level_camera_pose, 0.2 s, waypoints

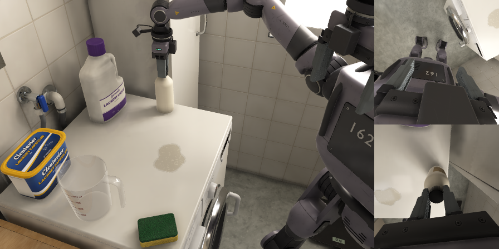R -84 571 952, -2 100 0, 15 0 99, 30. L 260 299 442, 0 100 0, -43 0 90, 94. Camera 1589, 0 65 76, 100 0 0
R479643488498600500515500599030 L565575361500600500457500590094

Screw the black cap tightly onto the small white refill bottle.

R479643488498600500515500599000
